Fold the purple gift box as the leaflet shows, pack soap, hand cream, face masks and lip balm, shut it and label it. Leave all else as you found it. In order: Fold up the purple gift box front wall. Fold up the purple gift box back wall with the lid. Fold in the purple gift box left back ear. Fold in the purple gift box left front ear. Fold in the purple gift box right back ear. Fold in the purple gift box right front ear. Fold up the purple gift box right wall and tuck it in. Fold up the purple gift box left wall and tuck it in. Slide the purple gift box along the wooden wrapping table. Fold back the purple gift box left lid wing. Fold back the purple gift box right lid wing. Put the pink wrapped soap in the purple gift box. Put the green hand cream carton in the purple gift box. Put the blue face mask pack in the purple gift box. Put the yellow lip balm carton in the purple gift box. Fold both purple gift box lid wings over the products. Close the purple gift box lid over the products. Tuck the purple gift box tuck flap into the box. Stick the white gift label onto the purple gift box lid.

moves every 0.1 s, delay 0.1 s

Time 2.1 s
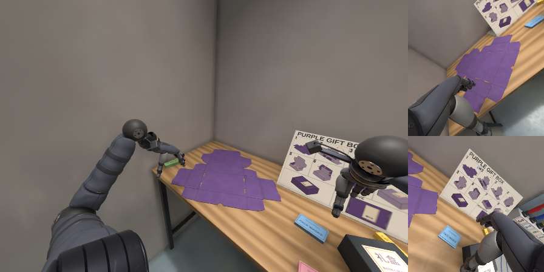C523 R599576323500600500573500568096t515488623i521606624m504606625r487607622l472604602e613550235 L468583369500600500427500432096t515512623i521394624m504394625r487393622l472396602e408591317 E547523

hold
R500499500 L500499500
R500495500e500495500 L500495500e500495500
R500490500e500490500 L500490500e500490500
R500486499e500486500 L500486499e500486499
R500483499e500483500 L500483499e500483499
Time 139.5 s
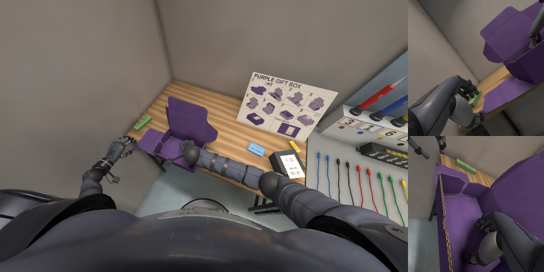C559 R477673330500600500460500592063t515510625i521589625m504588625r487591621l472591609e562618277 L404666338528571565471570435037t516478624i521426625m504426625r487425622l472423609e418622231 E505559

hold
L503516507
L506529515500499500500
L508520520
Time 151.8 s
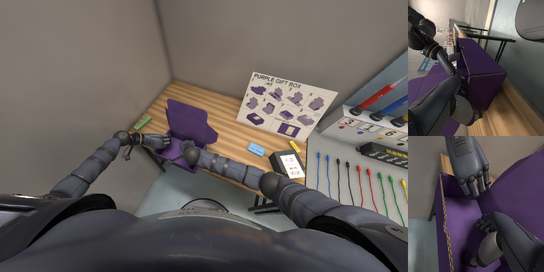C559 R477673330500600500460500592067t514505625i521588625m504587625r487591621l472591609e562618277 L446666347527573563408500540020t515470624i521435625m504435625r487435622l473433610e393607257 E505559

Lt502482494i500509497m500505498
L499500500t500499500i500500501m500501500
Lt501493499i500502500m500502500r500504500l500504500
Lt502485495i499507498m500504499
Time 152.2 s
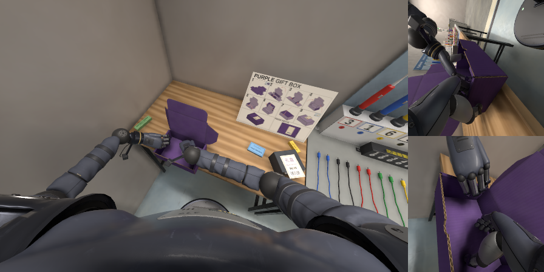C559 R477673330500600500460500592067t514505625i521588625m504587625r487591621l472591609e562618277 L446666346525577559408500540011t515464622i521438624m504438624r487436622l473434610e391605259 E505559

Lt504471486i499515494m500508497
L501501501t504469482i499515493m500508496
Lt505468482i500518493m501510496r500502499l500502500
Lr501507497l500503500
hold
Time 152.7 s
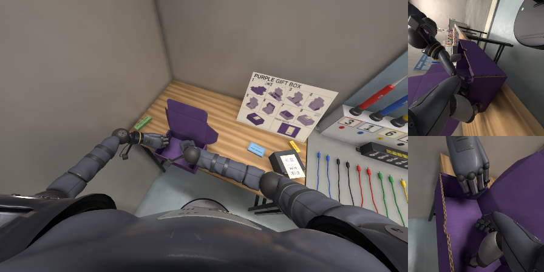C559 R477673330500600500460500592067t514505625i521588625m504587625r487591621l472591609e562618277 L445666346525577559408500540004t516460621i521441623m504440624r487439622l473438610e391605259 E505559

Li497518492m500510496
Lt504468481r501505498
hold
R503509498
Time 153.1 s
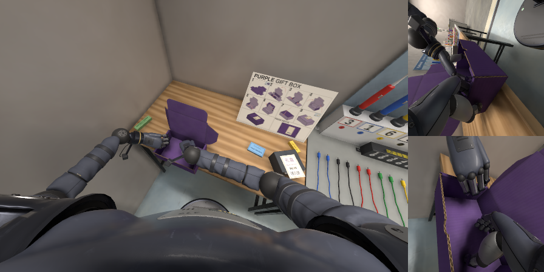C559 R477673330500600500460500592067t514505625i521588625m504587625r487591621l472591609e562618277 L446666346525577559408500540004t516460622i520442624m504441624r488441621l473441609e391605259 E505559

R504502500
R505495502 L503501501
R510493508499498500500t500498499i500501500 L510501505500498500500
R516495513500495500500 L517500509500497500500
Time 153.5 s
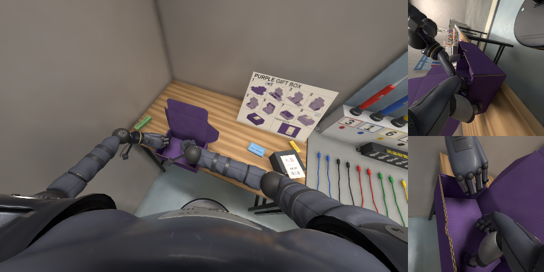C559 R479672330501600499460501592070t515505625i521589625m504590626r487591621l472591609e563617276 L447666346525577559408500540003t516460622i519442624m504441624r488441621l473441609e391605258 E505559

R520499515500494500500t500499500 L521501511500497500500
R519500515500494500500 L521501511500497500500t504470483i501521491r500503499
R517500514500495500500 L520501510500496500500
R517500514500495500500 L520501510500496500500
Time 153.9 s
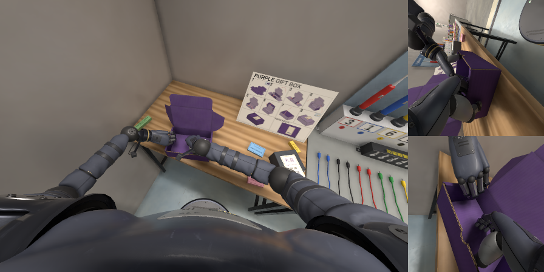C559 R487671336501600499452501588072t515503625i521590625m504590626r487591621l472591609e570615280 L455666351522577560406500535003t518458621i522440625m504442624r488443621l473441609e395608262 E505559

R518500514500494500500 L521502510500497500500
R519500515500494500500 L520502510500497500500t501470483r500502500e510504510
R519501515499495500500 L513502507
R518501513500495500500 Lt500477489i497516494m500507497r500501500
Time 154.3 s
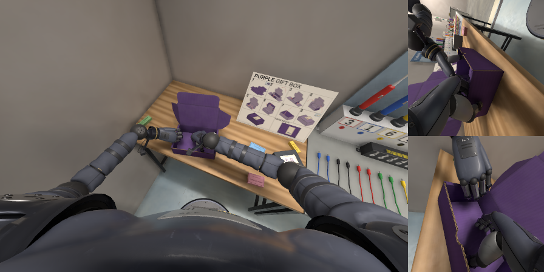C559 R495671343501600499445501583072t515503625i521590625m504590626r487591621l472591609e577611283 L463666355520577561405500531003t518459621i524441625m504442624r488443621l473441609e399610266 E505559

R511500508 L501502500t500492497i498505498m500503499
R503499503500499500500 Lt500501500i500499500m500499500r500499499l500499500
R499500500 Lt500502500i501498500m500498500r500498500l500497500
Lt500502500i502497500m500496500r500496500l500496500
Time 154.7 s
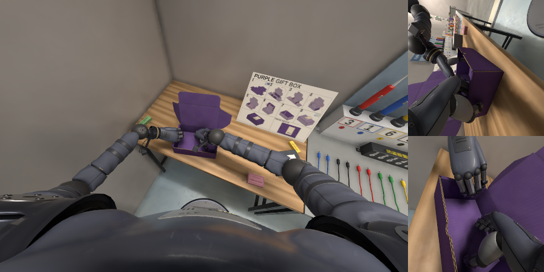C559 R499671346501600499442501581072t515503625i521590625m504590626r487591621l472591609e580609285 L463666355520577561405500531006t518461622i523439625m504441624r488442621l473440609e400610266 E505559

Lt500503500i501496500m500496500r500495500l500495500
Lt499512501i500491500m500493500r500491500l500491500
L499500499t498512502i498493501m500494501r500492501l500491500
Lt498509502i497497501m500495501
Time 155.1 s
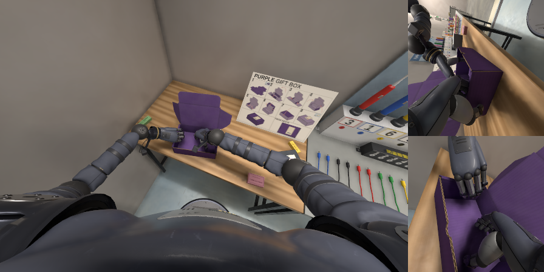C559 R498671345501600499442501581072t515503625i521590625m504590626r487591621l472591609e580609285 L463666355520577561405500531020t517469622i524432625m504435624r488434621l473432610e400610266 E505559

Lr500497500
Lt499502501
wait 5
R500500499
hold
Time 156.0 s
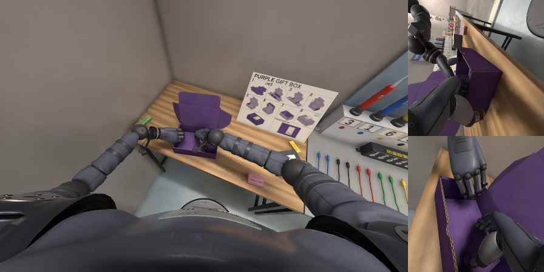C559 R498671345501600499442501581072t515503625i521590625m504590626r487591621l472591609e580609285 L463666355520577561405500531030t516476625i521431626m504431625r488430621l473428609e400610266 E505559

R501500499
hold
hold
R497499499500502500500t500496500i500505500m500505500r500505500l500505498 L499478497499489500500
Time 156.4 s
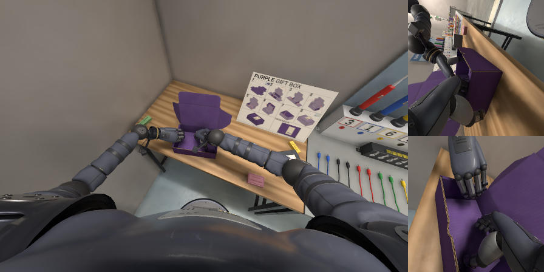C559 R499671345501600499442501581072t515503625i521590625m504590626r487591621l472591609e580609284 L463666355520577561405500531030t516476625i521431626m504431625r488430621l473428609e400610266 E505559

R494499497500504500500 L497457495498479499500t499502500i500498500m500498500r500498500l500499500
R493498496500505500500t500489500i500508501m500511500r500511500l500510495 L492459496492475496500
R493499496500505500500r500508500 L486472499485475492500
R495504498i500506500r500506500e495502500 L481482503479475488500
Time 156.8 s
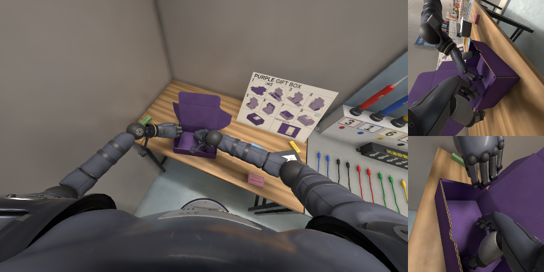C559 R497671344501600499446501584084t515497625i521597626m504596626r487597621l473596607e578610284 L461653354506580560400503506032t515477625i521430626m504430625r488429621l473427609e394607262 E505559

R498509500499502500500 L479487506476474486500t500503500i500497500m500496500r500497500l500496500e500501501
R500511501 L478489506475474486500e501500503
R500511499 L477489505475475486500e500498505
R501511497 L478490506476476486500
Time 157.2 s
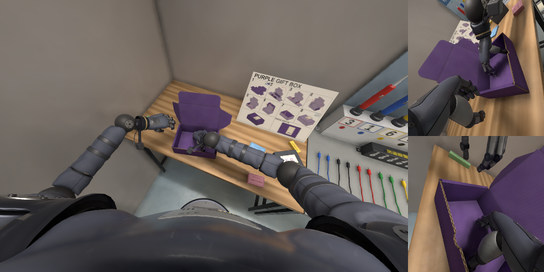C559 R495673344501600499449501586094t515491624i521601626m504601625r487603621l473598605e576611283 L452647354505595531408517464038t515479625i521427626m504426625r488426621l473424610e393606261 E505559

R501510498m501502500 L481493511477476485500
Rm502502501 L485495519477475483500
L488497526477474480500
L494499532479474479500
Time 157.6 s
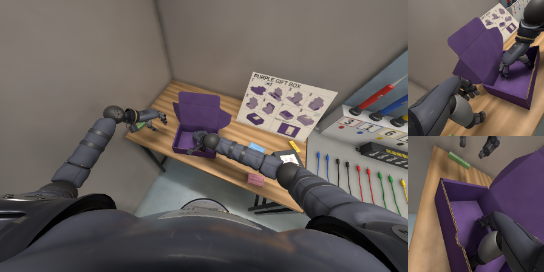C559 R495674345500600501449499586095t515491624i521601626m503601624r487603621l473598605e576612283 L444643358523597501433516427039t515480625i521426626m504425625r488425621l473423609e394606266 E505559

L498500536482475479500
Ri500503499m502503502 L500501537483476480500
L502504537484479483500
Ri501503499m502504502 L507507543488486489500
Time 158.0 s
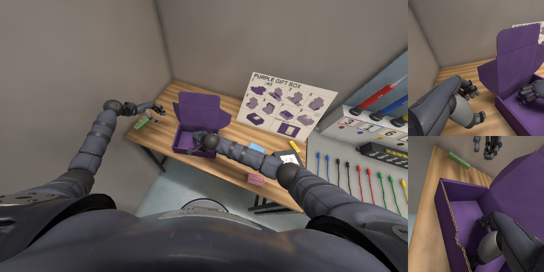C559 R495674345500600501449499586095t515491624i521601626m503601624r487603621l473598605e576612283 L444642372555582488470506405039t515480625i521426626m504425625r488425621l473423609e402608277 E505559

Ri500502499 L512509548493493495500
Rt500501500i500501499 L516510549495497499500
Rm502505501 L519511544496499502500
L530511530496500502500
